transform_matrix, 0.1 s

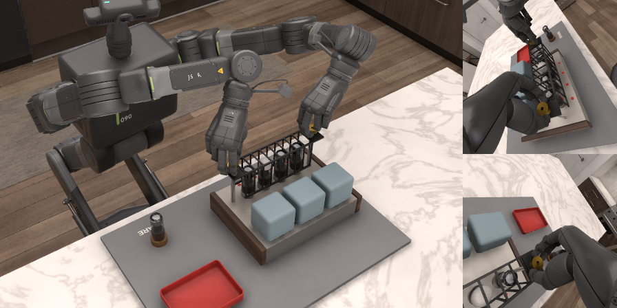R 530 -13 186, 0 0 -100, 48 -88 0, 21, tips 15 27 124, 24 61 126, 6 63 125, -10 40 66, -21 39 60. L 553 216 187, -1 0 -100, -9 100 0, 20, tips 15 -28 124, 24 -62 125, 6 -62 125, -10 -40 66, -22 -39 59. Base. Camera 1252 -612 1076, -57 47 -67, 64 77 -1
right matrix: 0.876 0.483 -0.001 0.530 0.483 -0.876 -0.002 -0.013 -0.002 0.001 -1.000 0.186; gripper: 0.021; thumb: 0.015 0.027 0.124; index: 0.024 0.061 0.126; middle: 0.006 0.063 0.125; ring: -0.010 0.040 0.066; little: -0.021 0.039 0.060
left matrix: -0.996 -0.086 -0.008 0.553 -0.086 0.996 -0.005 0.216 0.008 -0.004 -1.000 0.187; gripper: 0.020; thumb: 0.015 -0.028 0.124; index: 0.024 -0.062 0.125; middle: 0.006 -0.062 0.125; ring: -0.010 -0.040 0.066; little: -0.022 -0.039 0.059
base: 0.000 0.000 0.000

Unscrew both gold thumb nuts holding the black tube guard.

right matrix: 0.597 0.802 -0.001 0.528 0.802 -0.597 -0.003 -0.012 -0.004 0.001 -1.000 0.186; gripper: 0.003; thumb: 0.017 0.045 0.119; index: 0.022 0.053 0.123; middle: 0.005 0.054 0.122; ring: -0.010 0.040 0.063; little: -0.020 0.039 0.057
left matrix: -0.871 -0.491 -0.005 0.553 -0.491 0.871 0.000 0.218 0.004 0.002 -1.000 0.188; gripper: 0.002; thumb: 0.017 -0.046 0.119; index: 0.023 -0.055 0.124; middle: 0.006 -0.055 0.122; ring: -0.010 -0.040 0.063; little: -0.021 -0.039 0.057
